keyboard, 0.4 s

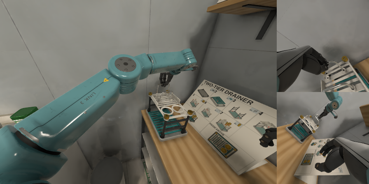R 391 275 140, 16 94 30, -14 -28 95, 36, tips 15 21 124, 24 72 125, 6 72 126. L 164 248 539, -4 99 15, 40 16 -90, 0, tips 15 -41 124, 23 -50 125, 6 -50 125. Base. Head 34 29. Camera 507, 0 49 87, 100 0 0

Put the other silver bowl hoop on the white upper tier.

R> x1 L> a1 f2 k1 q3 l1
